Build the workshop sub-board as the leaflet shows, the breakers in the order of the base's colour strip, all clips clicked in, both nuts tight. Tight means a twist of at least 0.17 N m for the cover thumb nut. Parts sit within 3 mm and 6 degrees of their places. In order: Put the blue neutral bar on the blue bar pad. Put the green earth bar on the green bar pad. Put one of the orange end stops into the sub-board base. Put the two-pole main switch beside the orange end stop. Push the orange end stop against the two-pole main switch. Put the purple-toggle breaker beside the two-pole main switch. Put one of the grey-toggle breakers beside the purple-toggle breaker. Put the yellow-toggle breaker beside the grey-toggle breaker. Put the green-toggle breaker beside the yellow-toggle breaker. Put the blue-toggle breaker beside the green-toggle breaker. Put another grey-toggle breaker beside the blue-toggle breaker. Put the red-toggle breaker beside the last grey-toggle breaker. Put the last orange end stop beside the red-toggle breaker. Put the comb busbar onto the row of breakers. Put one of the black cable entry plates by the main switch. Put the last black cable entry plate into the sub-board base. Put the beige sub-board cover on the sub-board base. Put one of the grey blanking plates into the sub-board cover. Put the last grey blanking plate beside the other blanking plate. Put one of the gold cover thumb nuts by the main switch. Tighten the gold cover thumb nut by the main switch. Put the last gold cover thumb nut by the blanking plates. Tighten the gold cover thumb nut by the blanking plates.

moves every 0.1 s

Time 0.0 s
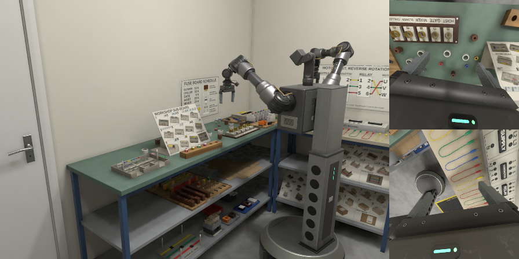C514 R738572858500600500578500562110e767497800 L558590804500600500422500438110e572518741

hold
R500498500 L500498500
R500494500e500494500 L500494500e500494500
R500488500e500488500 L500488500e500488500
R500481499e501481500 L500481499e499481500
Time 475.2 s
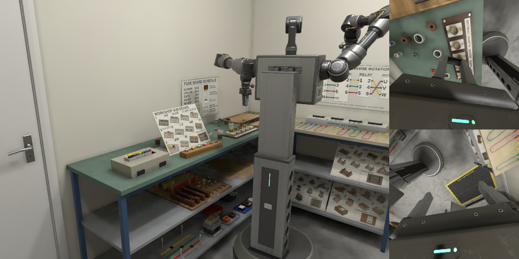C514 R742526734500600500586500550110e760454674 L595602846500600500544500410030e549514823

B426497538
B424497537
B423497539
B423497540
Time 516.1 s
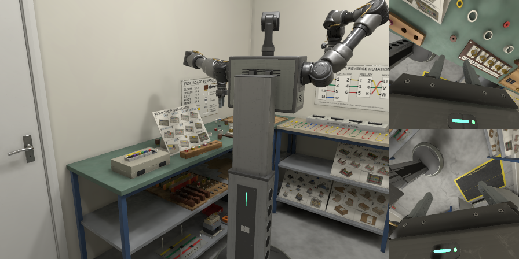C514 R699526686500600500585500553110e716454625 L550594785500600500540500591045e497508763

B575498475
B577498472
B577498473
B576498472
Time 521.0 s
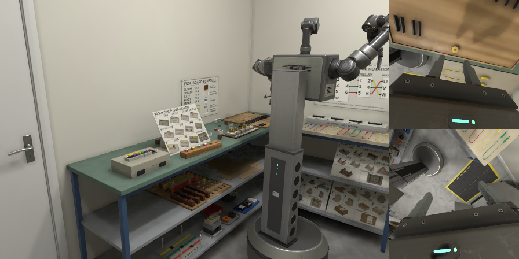C514 R783526739500600500596500527110e782454676 L674634901500600500564500577045e632529874

L500539501
L500527500
L500517499
L500507499
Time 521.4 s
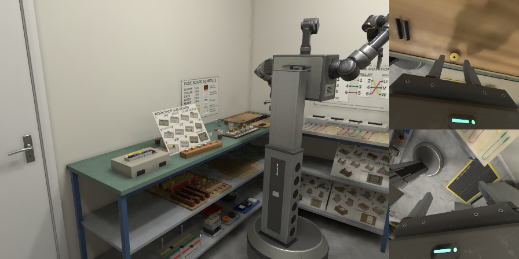C514 R783526739500600500596500527110e782454676 L674646902500600500564500577045e636537873

hold
L500500500
hold
hold
L500505500
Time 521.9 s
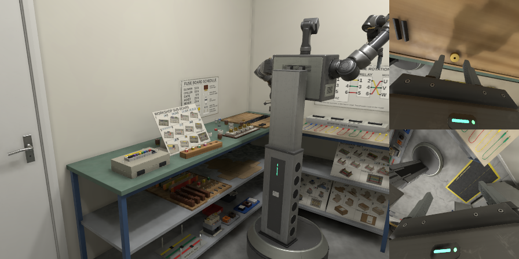C514 R783526739500600500596500527110e782454676 L674647902500600500564500577045e636537873

L500511500
L500514500
L500512500
hold
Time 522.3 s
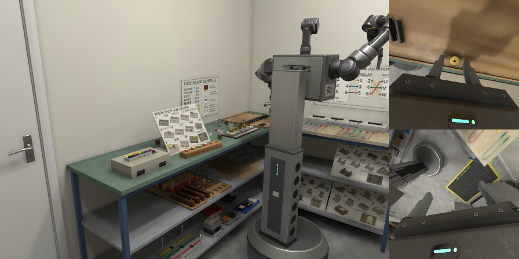C514 R783526739500600500596500527110e782454676 L674651902500600500564500577045e638541872

hold
hold
L500500500500500500460
L500500500500500500460
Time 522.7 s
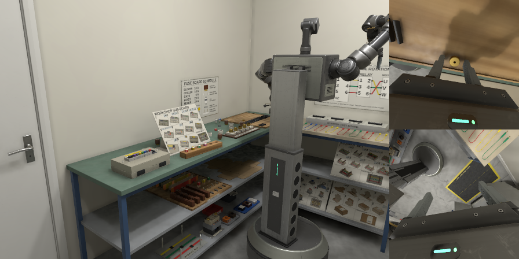C514 R783526739500600500596500527110e782454676 L674652902500600500564500577045e638541872

L500500500500500500460
L500500500500500500465
hold
hold
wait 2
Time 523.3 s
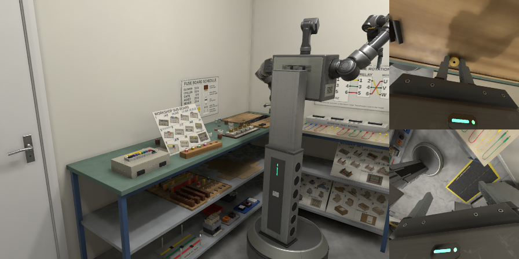C514 R783526739500600500596500527110e782454676 L674652902500600500564500577023e638541872

L500492500
L500481500501499500500e495484504
L500465501
L499454500
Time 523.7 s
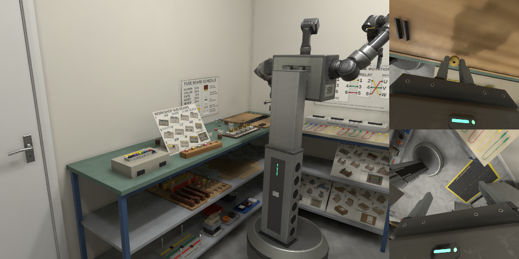C514 R783526740500600500596500527110e782454676 L674643902500600501563499577023e636536873

L499445498
L499445494499498500500
L497458478499490500500
L494475459499482501500e474484499
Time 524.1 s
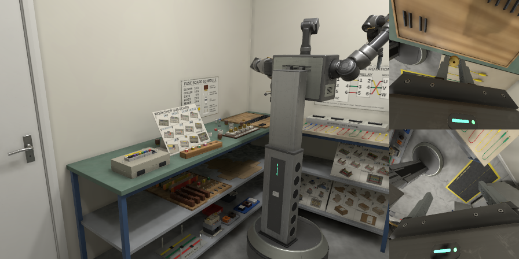C514 R783526739500600500596500527110e782454676 L673625899501600501559499580023e627524874

L491490446500477501500e475494497
L490496441500475500500e477500496
L490500440499474500500e481504497
L491501441499474500500e488503498
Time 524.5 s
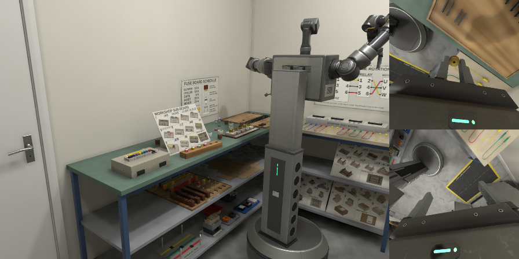C514 R783526739500600500596500527110e782454676 L669623874500600501526499597023e617523873

L492501447499476500500
L493501454499480500500
L495501467499485500500
L497500479499491500500
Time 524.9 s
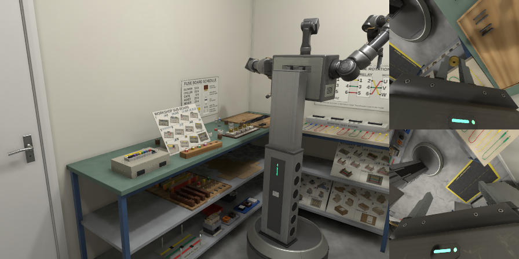C514 R783526739500600500596500527110e782454676 L667623858500600501501499600023e616524872

L498500490499495500500
hold
hold
hold
B498500501
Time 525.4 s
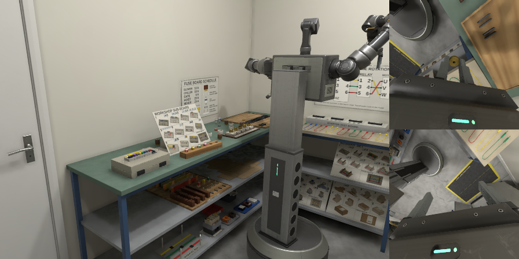C514 R783526739500600500596500527110e782454676 L666623856500600500498500600023e616524872

B494500505
B487500510
B479500517
B471499522
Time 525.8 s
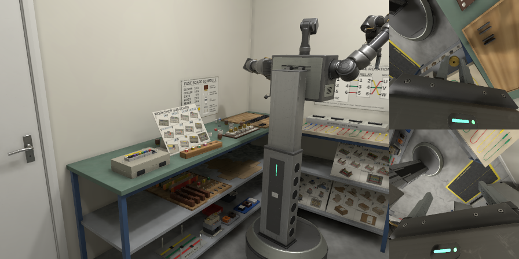C514 R780526740499600500596501530110e780454676 L660623854499600500496500600023e609524868

R496498498 B464499528
B458499532
B452499536
L499499499 B446498541
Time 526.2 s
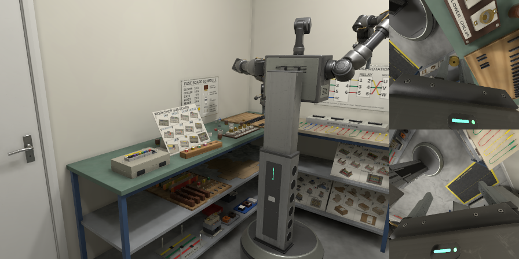C514 R767526739500600500593500537110e771454675 L639623843500600500488500599023e583524851

B441498546
R498499498 B437497549
B433497551
B429496554
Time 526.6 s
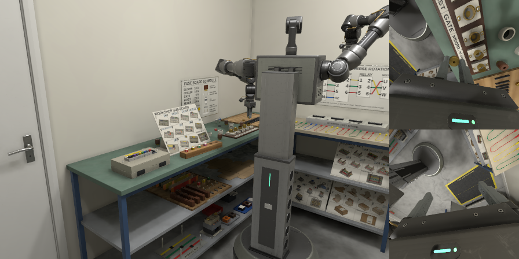C514 R742526734500600500586500551110e758454672 L600623818500600500473500596023e547524820

B427496555
L500499498 B426496557
B424496557
R501500499 B423496558
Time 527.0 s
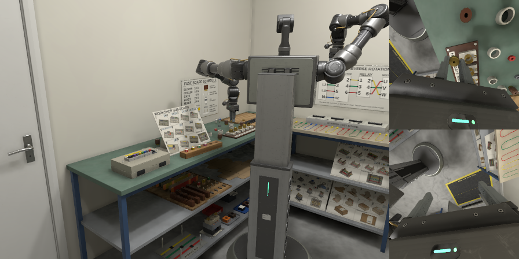C514 R717526725500600499577500564110e743454667 L563623784500600500458500591023e510524778

B424496557
B425496557
B428496555
B431496552
